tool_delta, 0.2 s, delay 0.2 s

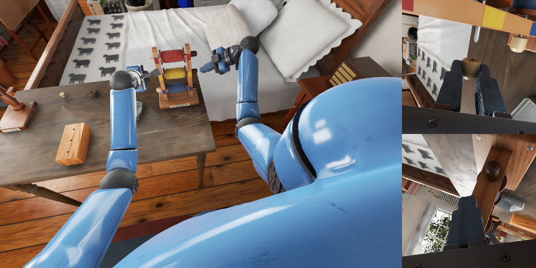R 12 508 676, -76 61 22, 15 50 -86, 0. L -245 502 622, 2 56 83, 9 82 -56, 20. Base. Camera 668, 0 84 54, 100 0 0

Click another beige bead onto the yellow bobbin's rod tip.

R500500500500500500501 L512500503500500500480 B500500500
